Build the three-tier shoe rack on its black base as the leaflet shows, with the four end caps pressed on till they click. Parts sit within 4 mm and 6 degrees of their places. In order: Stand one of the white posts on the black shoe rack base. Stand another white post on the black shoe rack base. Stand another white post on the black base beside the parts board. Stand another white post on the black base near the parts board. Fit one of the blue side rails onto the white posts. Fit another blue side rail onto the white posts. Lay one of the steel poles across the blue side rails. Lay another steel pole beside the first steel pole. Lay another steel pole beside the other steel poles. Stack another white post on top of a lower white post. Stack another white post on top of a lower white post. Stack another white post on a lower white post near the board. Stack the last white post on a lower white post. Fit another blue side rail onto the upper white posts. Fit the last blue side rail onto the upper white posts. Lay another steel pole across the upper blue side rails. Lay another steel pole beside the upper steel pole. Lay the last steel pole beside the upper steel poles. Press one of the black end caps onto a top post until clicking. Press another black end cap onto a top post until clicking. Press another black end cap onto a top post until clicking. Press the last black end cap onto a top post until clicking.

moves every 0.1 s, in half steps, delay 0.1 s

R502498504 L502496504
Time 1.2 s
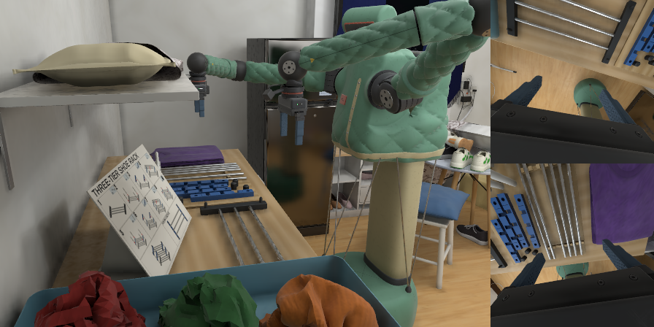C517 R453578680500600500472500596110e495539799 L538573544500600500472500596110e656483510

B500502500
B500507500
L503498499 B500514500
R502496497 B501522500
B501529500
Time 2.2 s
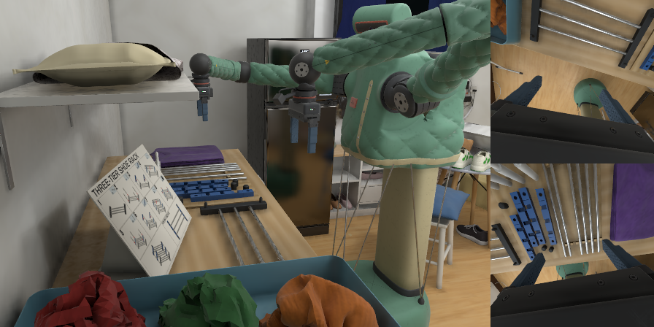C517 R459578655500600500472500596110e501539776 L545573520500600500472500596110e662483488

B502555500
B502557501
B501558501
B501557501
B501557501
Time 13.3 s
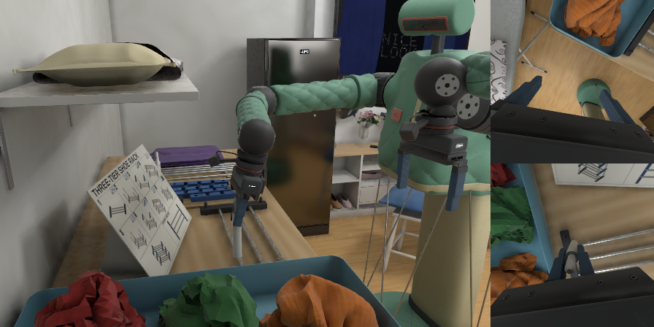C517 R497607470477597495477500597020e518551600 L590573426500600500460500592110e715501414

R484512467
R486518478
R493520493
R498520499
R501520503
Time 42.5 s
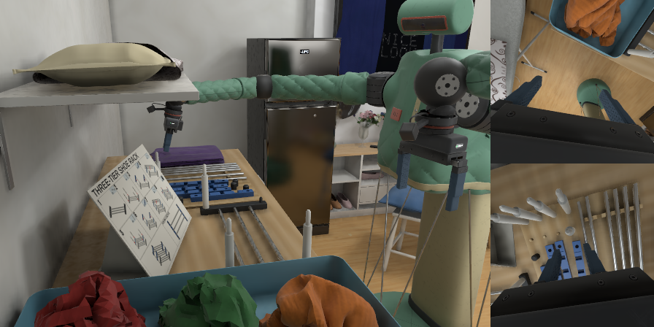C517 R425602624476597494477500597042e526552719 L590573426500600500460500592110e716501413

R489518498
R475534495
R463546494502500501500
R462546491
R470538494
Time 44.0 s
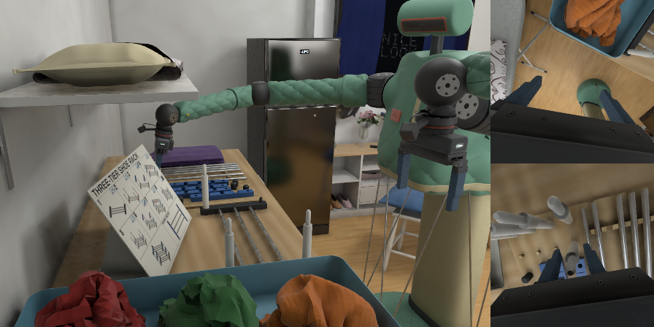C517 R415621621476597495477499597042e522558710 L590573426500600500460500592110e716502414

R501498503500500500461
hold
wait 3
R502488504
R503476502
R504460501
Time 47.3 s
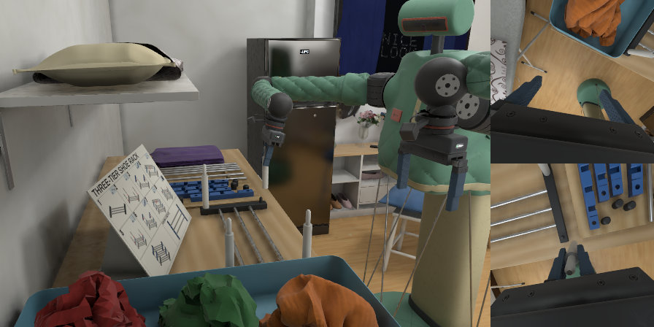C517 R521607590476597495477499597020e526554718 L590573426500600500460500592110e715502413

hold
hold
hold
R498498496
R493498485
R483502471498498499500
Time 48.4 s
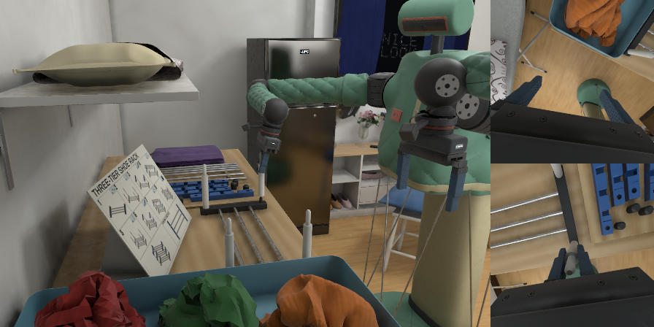C517 R516612580477597495476500597020e521557709 L590573426500600500460500592110e715502413

R502520504
R501520503
R502516501
R502514501
hold
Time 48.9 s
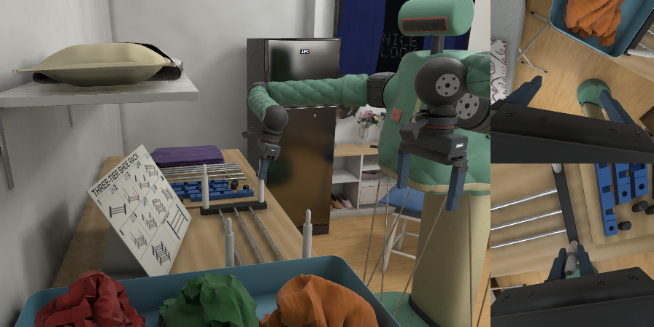C517 R516617580477597494476500597020e522560709 L590573426500600500460500592110e715502413

hold
R501500503500500500522
hold
hold
hold
hold
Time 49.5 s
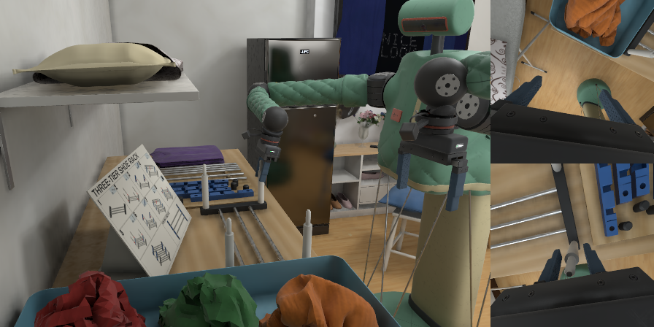C517 R516618580477597495476500597042e522560709 L590573426500600500460500592110e715502413

hold
hold
hold
hold
hold
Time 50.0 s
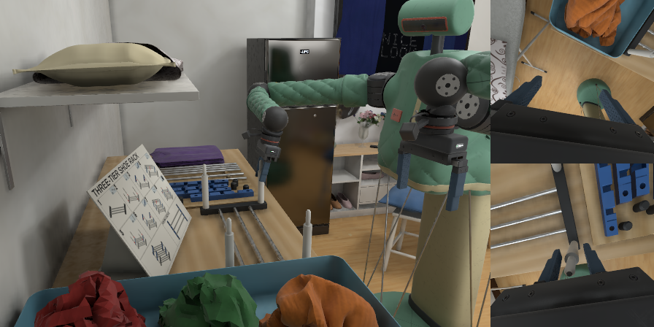C517 R516618580477597495476500597042e522560709 L590573426500600500460500592110e715502413

hold
R502488504
R501478503
R493470500
R482470498498502499500e496486492
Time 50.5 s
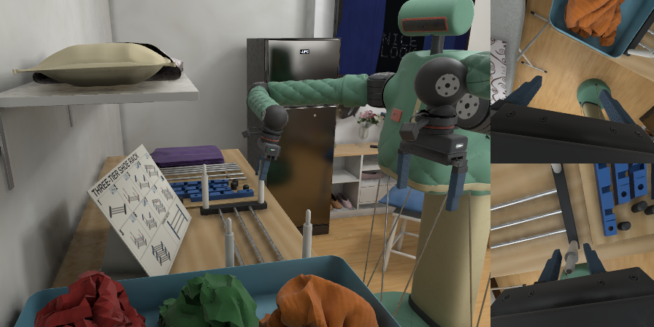C517 R516616580477597495476500597042e522559709 L590573426500600500460500592110e715502413

R470480498497508498500e497490491
R464492500497516498500e496496495
R468500505496524495500e497506491
R473500508495528494500
R477502513495532494500
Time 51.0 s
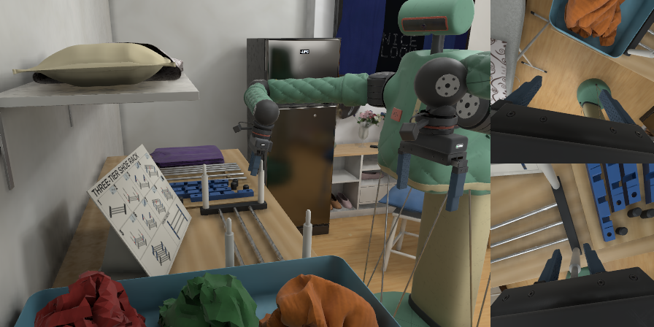C517 R508612580479598495487502599042e521557709 L590573426500600500460500592110e715502413

R483504515495534494500
R485504514495534494500
R485504514495534494500
R485506514495534494500
R487508515495534494500
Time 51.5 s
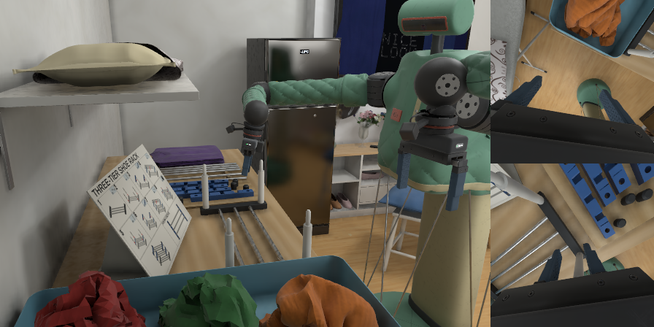C517 R503614583483598496519507598042e522560711 L590573426500600500460500592110e716502413

R489508516495536494500
R489506516496536495500
R489506516497534493500
R489508516497534493500
R489508519496534495500
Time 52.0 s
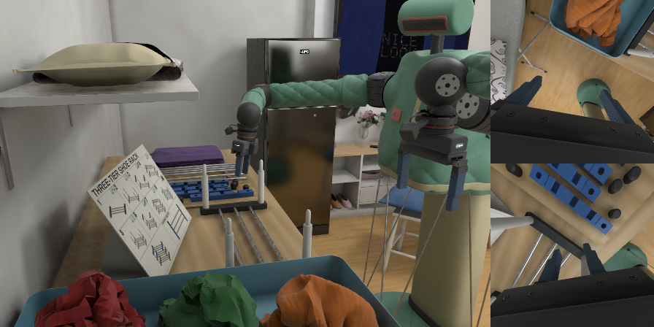C517 R499616587488599497550509586042e524562713 L590573426500600500460500592110e716502413

R489508519496534495503
R490506518499534494500e500502500
R490508518499536494500
R489508516499536494500
R490508518499534494500
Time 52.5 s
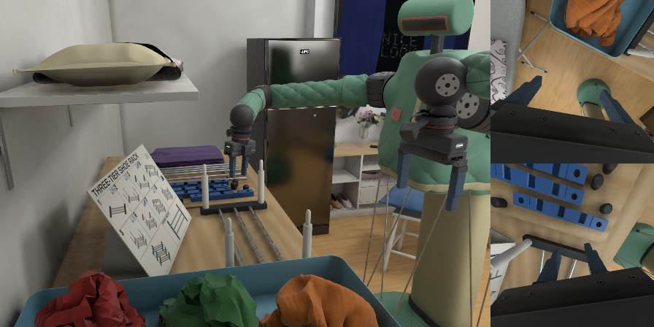C517 R495619592493600498578507562045e526564716 L590573426500600500460500592110e716502413

R490508518499536494500
R489508519499536494500
R487510523499534494500
R484512523501530496500
R482514526501526496500
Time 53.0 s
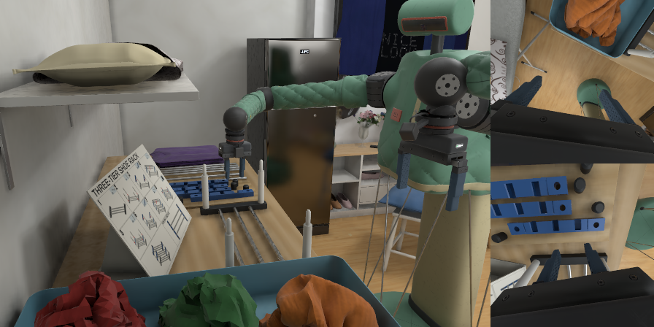C517 R492622596498600499593503537045e527566718 L590573426500600500460500592110e716502413

R480516530501518498500
R484514528501510498500
R489510519
R492504512
hold
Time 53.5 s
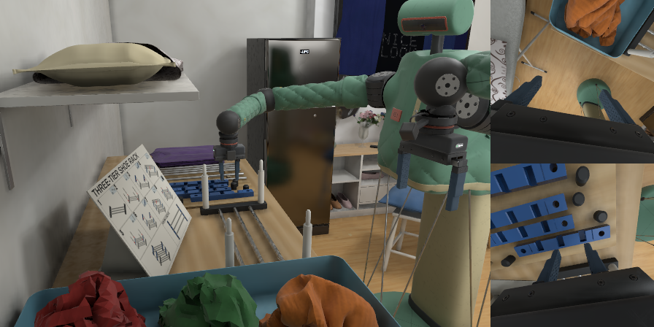C517 R488626602500600500597500523045e529568721 L590573426500600500460500592110e716502413

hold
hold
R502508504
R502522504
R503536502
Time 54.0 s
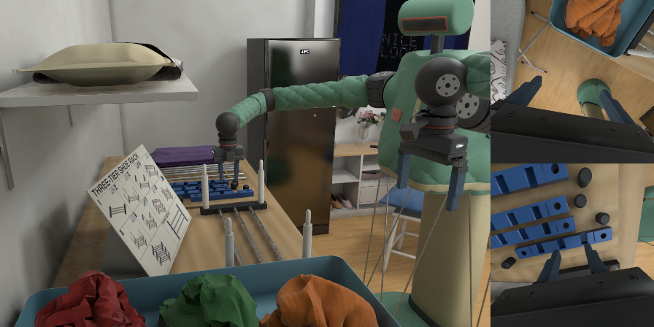C517 R487628602500600500597500523045e529568722 L590573426500600500460500592110e716502413

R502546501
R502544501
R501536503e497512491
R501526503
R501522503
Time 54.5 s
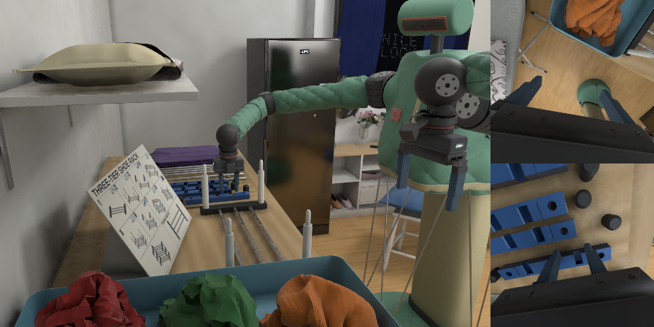C517 R487639602500600500597500523045e530572721 L590573426500600500460500592110e716502413

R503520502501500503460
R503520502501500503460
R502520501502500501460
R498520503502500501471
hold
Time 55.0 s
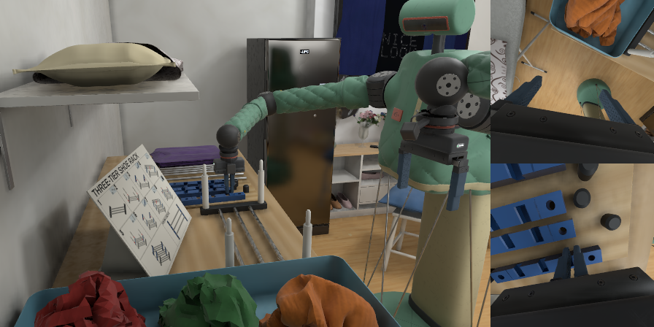C517 R487639602500600500597500523000e530572721 L590573426500600500460500592110e715502413

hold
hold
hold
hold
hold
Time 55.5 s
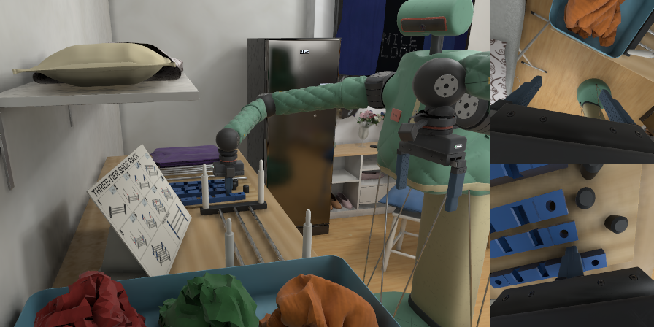C517 R487642602500600501597500523000e530573721 L590573426500600500460500592110e716502414

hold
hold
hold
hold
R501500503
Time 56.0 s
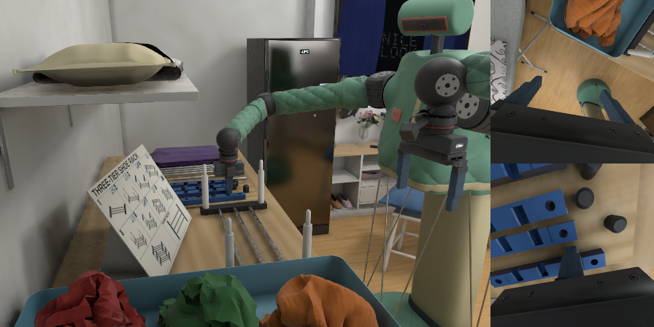C517 R487642602500600501597500523000e530573721 L590573426500600500460500592110e715502413

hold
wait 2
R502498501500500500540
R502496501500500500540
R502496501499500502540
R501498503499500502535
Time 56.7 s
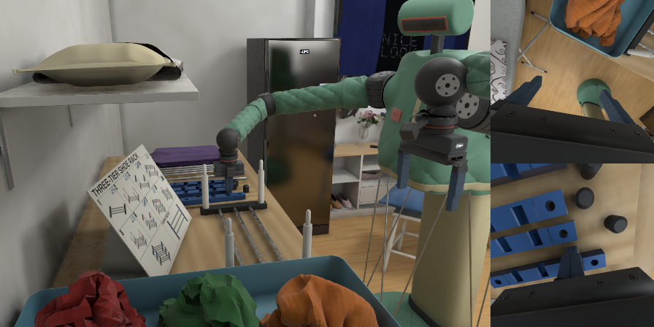C517 R487642602500600501597500523010e530573721 L590573426500600500460500592110e716502413

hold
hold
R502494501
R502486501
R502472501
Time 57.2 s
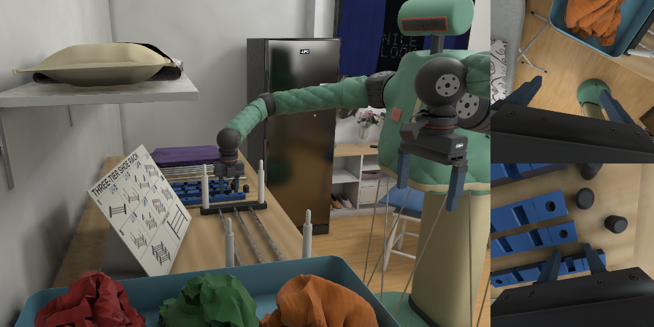C517 R487642603499600500597501523045e530573721 L590573426500600500460500592110e716502413

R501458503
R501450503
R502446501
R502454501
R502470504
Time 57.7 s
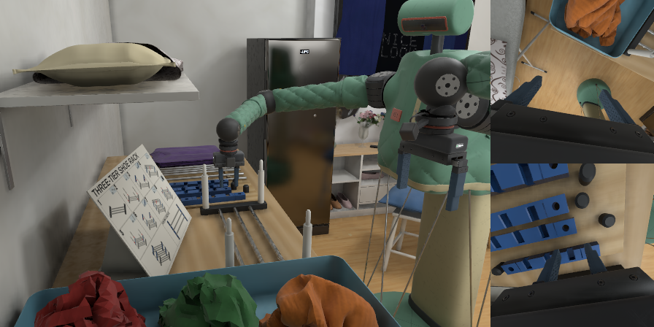C517 R487631602499600500597501523045e530569721 L590573426500600500460500592110e716502413

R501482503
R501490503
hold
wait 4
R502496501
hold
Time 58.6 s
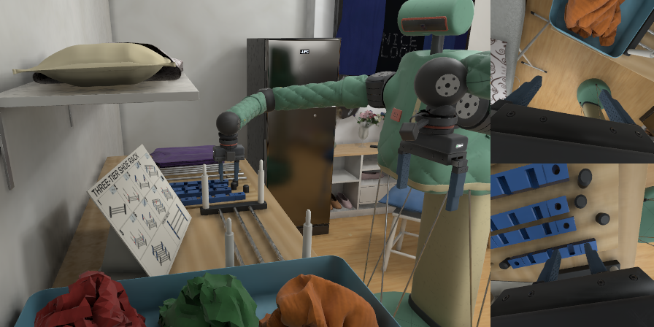C517 R487627602499600500597501523045e529568722 L590573426500600500460500592110e716502413

hold
hold
R503498495500498500497
R503498488500496500500
R503498488500490500500
R503498495500482500500
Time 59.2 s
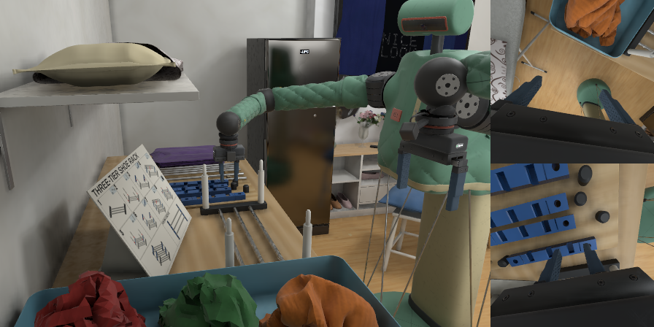C517 R487627600499600500597501525042e528568720 L590573426500600500460500592110e716502413

R503498499500476500500
R502496501498474499500
R502496501498470499500
R502498501500468500500
R502498501500466500500e494494491
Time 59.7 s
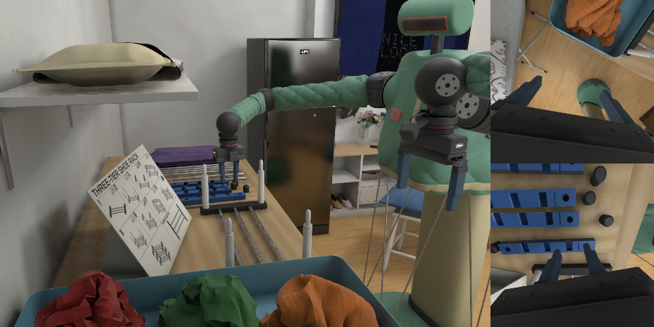C517 R488627600500600500589500545042e528568720 L590573426500600500460500592110e716502413

R502498501500464500500
R502498501500464500500
R503498499500464500500
R502496501500464500500
R502498501500464500500
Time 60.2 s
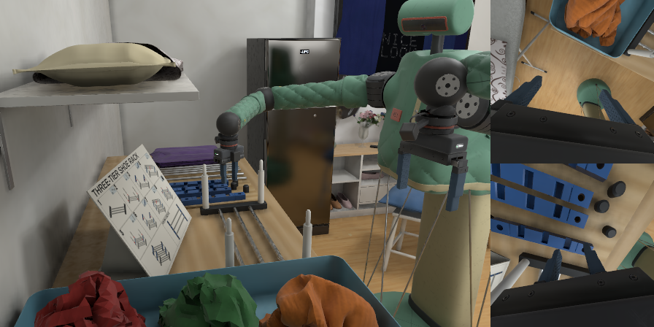C517 R488627599500600500567500574042e528566719 L590573426500600500460500592110e716502413

R502498501500466500500
R502498501500466500500
R502498501500464500500
R502496501500464500500
R502496501500464500500
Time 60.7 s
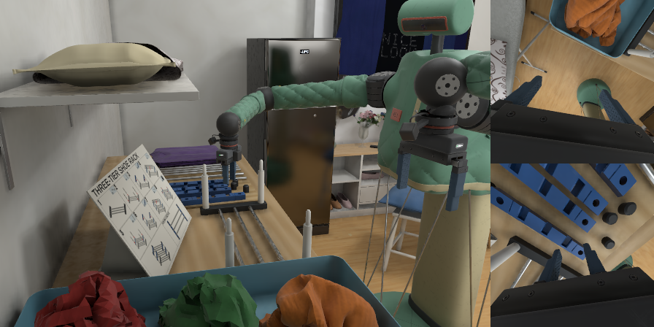C517 R488627599500600500541500591042e528566719 L590573426500600500460500592110e716502413

R502498501500464500500
R502498501500464500500
R500496500500466500500e494496491
R502498501500466500500
R502498501501468498500
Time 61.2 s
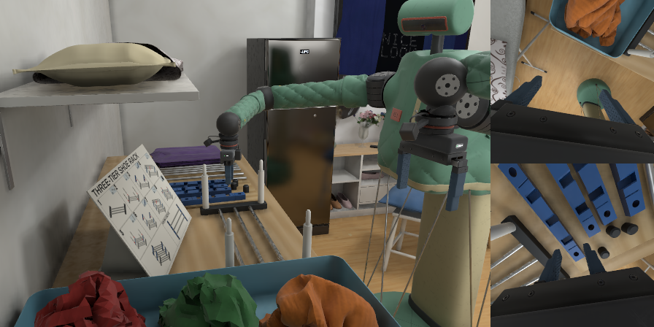C517 R488627599500600500509500600042e527565719 L590573426500600500460500592110e716502413

R502498501501470498500
R502498501500472500500
R502498501500474500500
R503498499500478500500
R502498494500486500500
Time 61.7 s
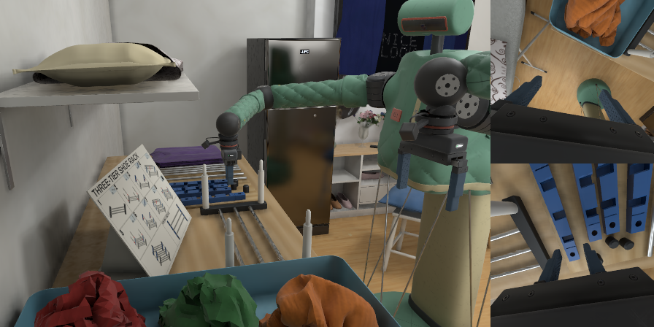C517 R488627598500600501481499598042e527564718 L590573426500600500460500592110e716502413

R502498489
R503496492
R502496497
hold
R502498501
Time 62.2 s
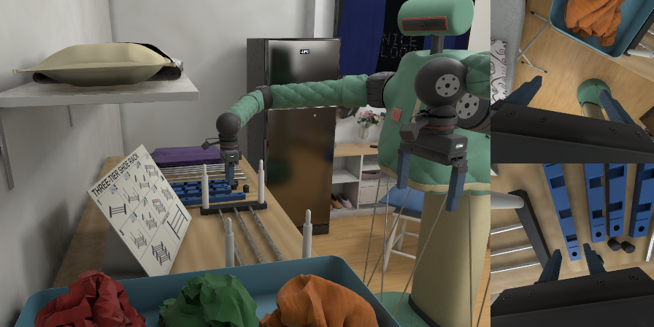C517 R488627596500600501475499597042e526564716 L590573426500600500460500592110e716502413

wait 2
R496504499
R487512498
R472524495499500502500
R464534492
R470538494e490514476
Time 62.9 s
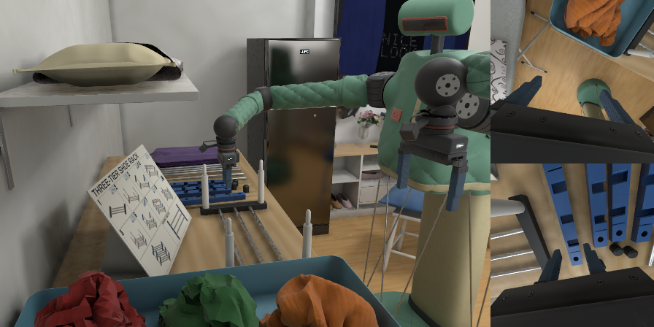C517 R484631595500600501475499597042e524567713 L590573426500600500460500592110e716502413

R478536497
R488532499
R500530500
R502524501
R501520503
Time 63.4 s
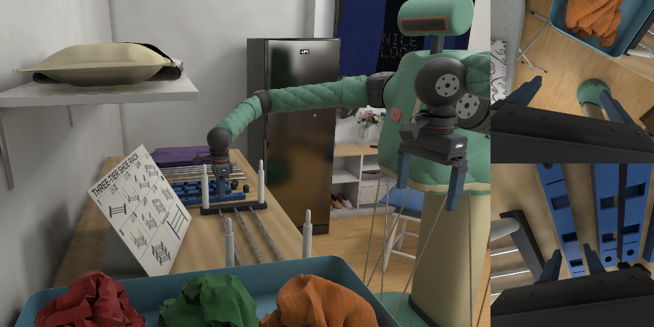C517 R480640594500600501475499597042e524569711 L590573426500600500460500592110e716502414

R501510503
hold
hold
R501496503497500501460
R501496503497500501460
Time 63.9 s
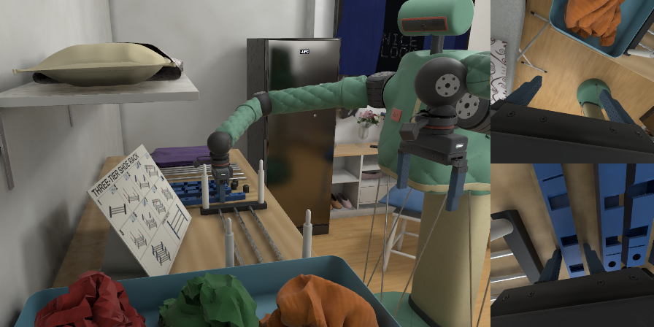C517 R480643594500600500475499597042e524571711 L590573426500600500460500592110e716502414

R502498501500500500466
R502498501
hold
hold
hold
R502486501
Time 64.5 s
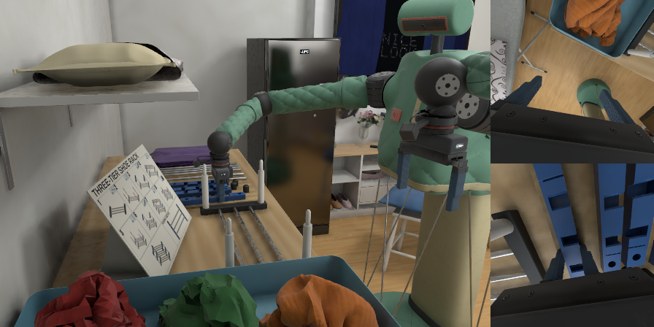C517 R480643594500600500475500597029e524571712 L590573426500600500460500592110e716502413

R502472501
R502458501
R504450501
R509432497
R515416493
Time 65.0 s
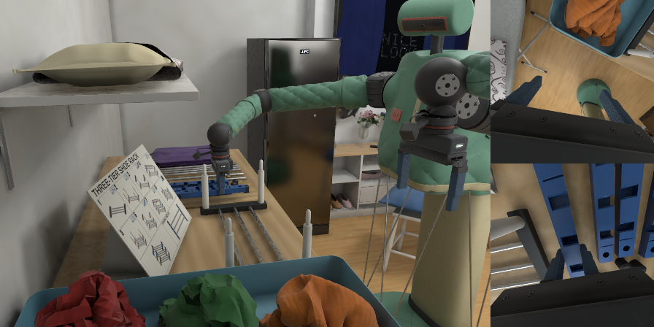C517 R480634594500600500475500597029e524568712 L590573426500600500460500592110e716502414

R520400489
R523394487e489456488
R528392480e486452481
R529392472
R532408461
